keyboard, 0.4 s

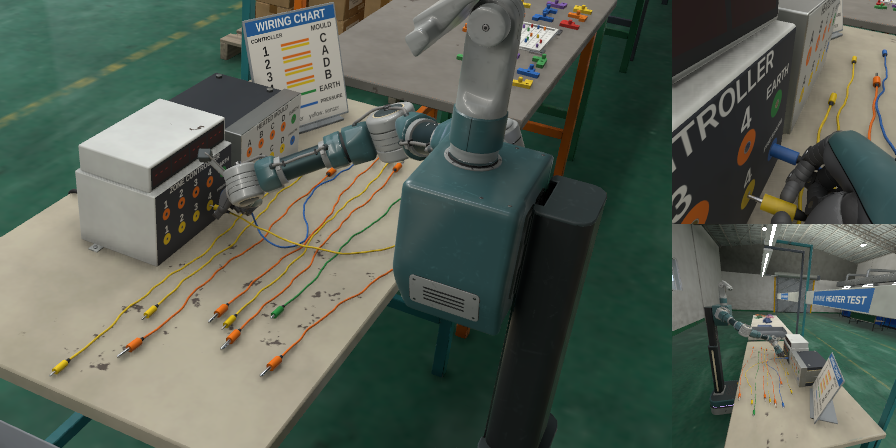R -178 1057 1718, -45 86 22, 40 -2 92, 1, tips 18 34 107, 18 56 108, 6 45 62, -10 43 56, -22 42 51. Base. Camera 1948, 4 53 85, 100 -7 0

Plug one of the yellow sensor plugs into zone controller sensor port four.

> a2 w1 x1
